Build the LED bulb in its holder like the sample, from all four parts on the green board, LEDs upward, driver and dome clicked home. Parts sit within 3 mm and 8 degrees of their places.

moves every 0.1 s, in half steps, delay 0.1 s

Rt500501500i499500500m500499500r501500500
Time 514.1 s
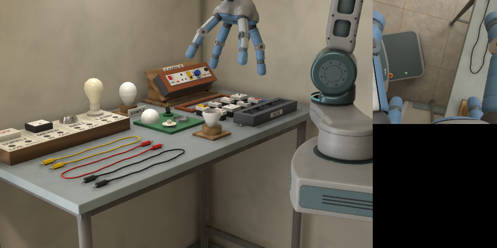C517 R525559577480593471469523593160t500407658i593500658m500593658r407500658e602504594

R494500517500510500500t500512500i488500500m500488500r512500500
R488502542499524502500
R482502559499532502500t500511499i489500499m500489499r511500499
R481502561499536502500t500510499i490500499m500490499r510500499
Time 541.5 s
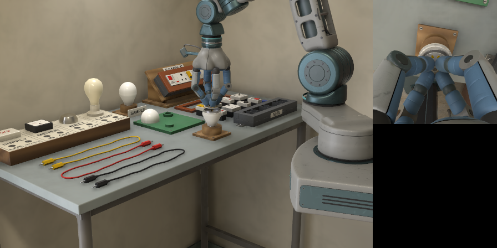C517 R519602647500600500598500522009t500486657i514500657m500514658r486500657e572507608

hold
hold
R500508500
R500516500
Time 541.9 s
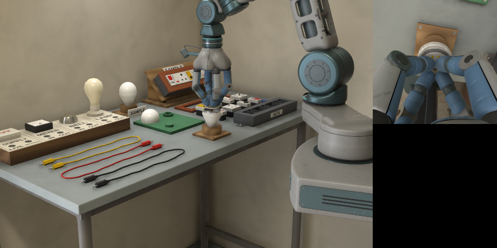C517 R519602647500600500598500522009t500486657i514500657m500514658r486500657e572507609

R500518500
R500514500
hold
hold
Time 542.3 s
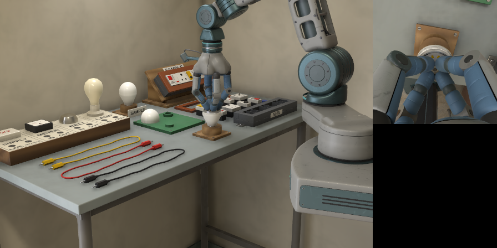C517 R519605647500600500598500522009t500486657i514500657m500514658r486500657e571507609

hold
Rt500502499i498500499m500496498r503500498
Rt500499500i501500500m500501500r499500500
Rt500498500i502500500m500502500r498500500
Rt500496500i504500500m500504500r496500500
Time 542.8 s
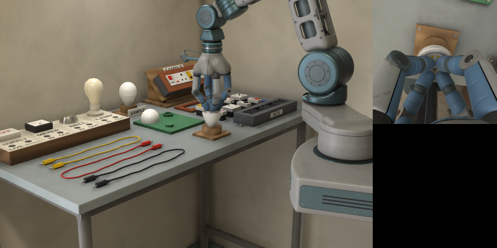C517 R519605647500600500598500522011t500485658i515500657m500515658r485500657e571507609

hold
Ri501500500
Ri501500500
hold
R500494500
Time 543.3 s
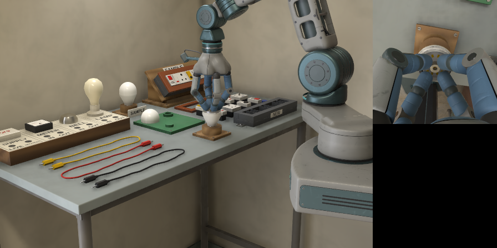C517 R519605647500600500598500522018t500482658i518500657m500519658r482500657e571507609

R500484500
R500478500
R500478500
R500484500
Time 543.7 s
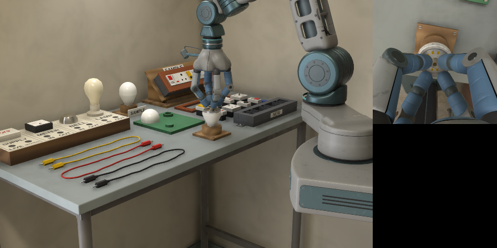C517 R519601647500600500598500522018t500482658i518500657m500519658r482500657e572507608

hold
hold
hold
R476500513503500503500t500488500i512500500m500512499r488500500
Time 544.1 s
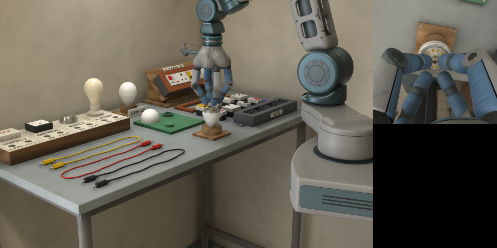C517 R519600647500600500598500522018t500482658i518500657m500519658r482500657e572506608

R452500530506500508500t500477500i523500500m500522499r477500500
R433502542507500511500i521500500m500521500
R424500548508502513500
R419500550510502514500
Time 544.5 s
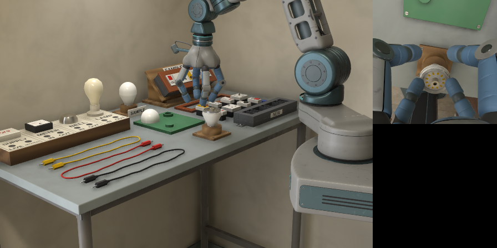C517 R506600655493600504598506521060t500460658i539500657m500539658r461500657e564509612

R419502550510500514500m500502500
R419508550510500514500
R419512550509500516500
R419518550509502516500
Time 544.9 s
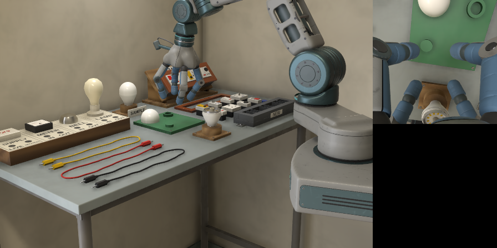C517 R488602667483598511597514521063t500459658i541500657m500541658r459500657e553515618

R424522548510502514500e459538528
R436520539511500512500
R452516530507500511500
R473508516504500508500
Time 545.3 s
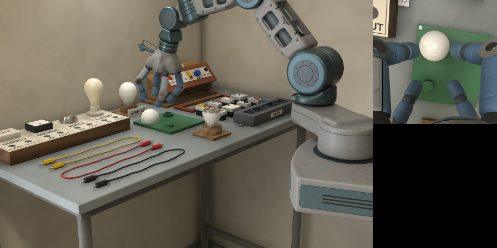C517 R474606675475596516595521522063t500459658i541500657m500541658r459500657e545522623

hold
hold
hold
R495520502
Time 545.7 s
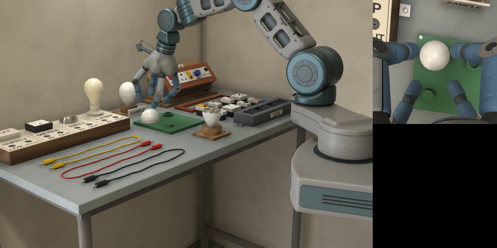C517 R473606676474595517595522522063t500459658i541500657m500541658r459500657e545522623

R492540504
R492546504
R495540502
R499532502
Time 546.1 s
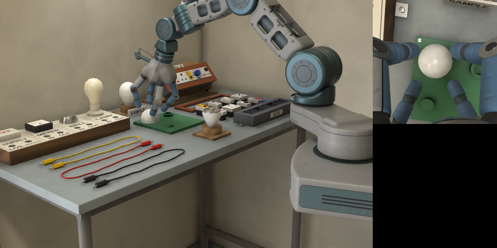C517 R472615677474595517595522522063t500459658i541500657m500541658r459500657e542526625

R499522502
R500518500
R500516500
hold
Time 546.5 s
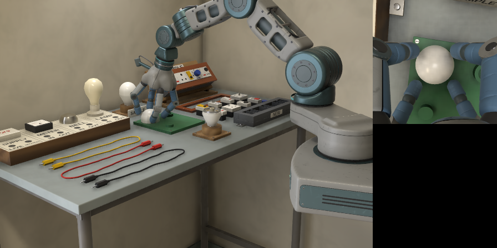C517 R472619677474595517595522522063t500459658i541500657m500541658r459500657e541528626

R500502500
hold
hold
Rt500505500i495500500m500494500r505500500
hold
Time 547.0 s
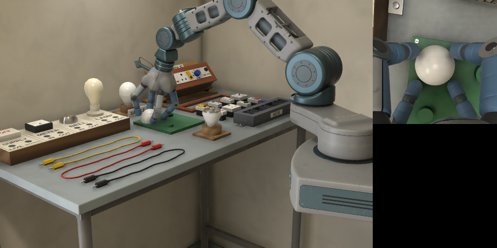C517 R472620677474595517595522522061t500460658i541500657m500540658r459500657e541528626

Rt500505500r505500500
Rt500505500i495500500m500494500r505500500
Rt500505500m500494500r505500500
Rt500500499i501500500m500499500r505500500
Rt500503499i496500499m500495498r504500499
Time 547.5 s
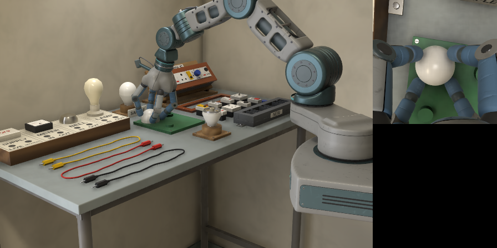C517 R472620677474595517595522522051t500464657i537500658m500535658r466500658e541528626

Rt500506498i491500497m500490496r507500497
R500496500
R500472500m500491497
R503442499
R514418490
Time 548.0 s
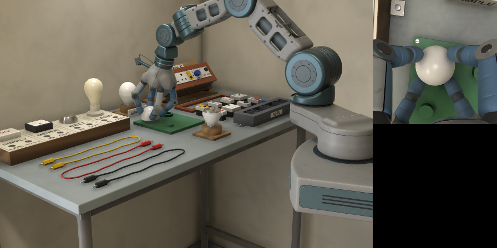C517 R472614677474595517595522522049t500466657i535500657m500534657r466500657e542525625

R531412479
R557432463
R580460451e579450462
R591478445e588454459
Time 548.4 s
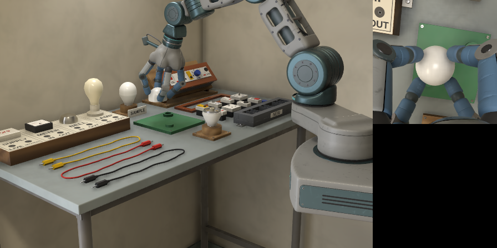C517 R483599670473595517595523522049t500466657i535500657m500534657r466500657e555514617

R592482441e589458457
R593484439
R592488441
R592500441
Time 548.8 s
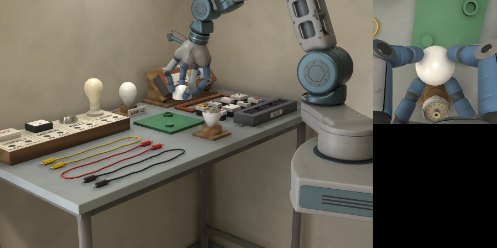C517 R503596657473595518595523522049t500466657i535500657m500534657r466500657e574506607

R590512442499500497500
R576518452
R557518465
R530512481
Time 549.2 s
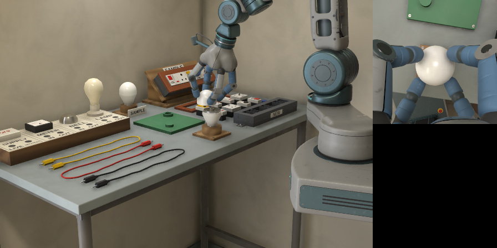C517 R519599647474595518595522522049t500466657i535500657m500534657r466500657e589503599

hold
hold
hold
R500512500
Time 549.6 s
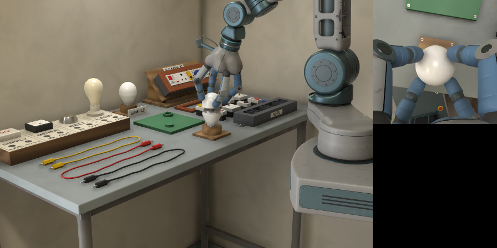C517 R520599646474595517595522522049t500466657i535500657m500534658r466500657e589503599

R500524500
R500526500
R500518500
R501512498
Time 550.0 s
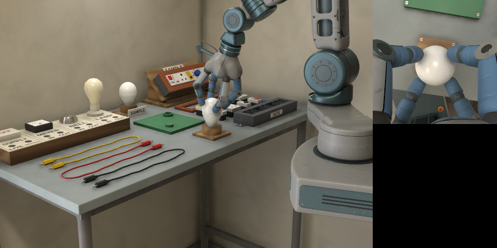C517 R520604646474595517595522522049t500466657i535500657m500534658r466500657e587504600

R500510500
R501510498
R500512500
R500516500m501492497
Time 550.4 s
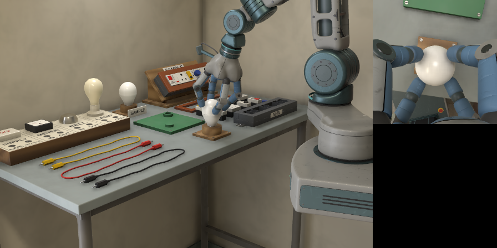C517 R520604646473595518595522522049t500465657i535500657m500534657r466500657e587503600

R502520501m501492498
R503522499
R503524499
R500526500
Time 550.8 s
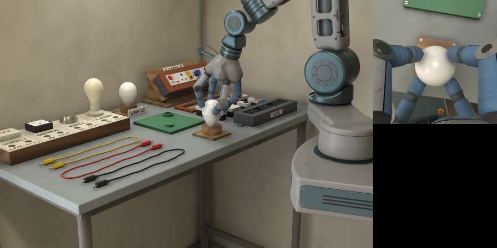C517 R520605646473595518595523522049t500465657i535500657m500534657r466500656e587503600

R500530500
hold
hold
R500520500
R500512500
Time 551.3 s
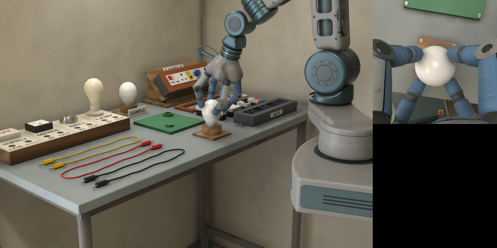C517 R520605646473594518595523522049t500465657i536500657m500534657r467500656e587504600

R500504500
R500500500
R500500500
hold
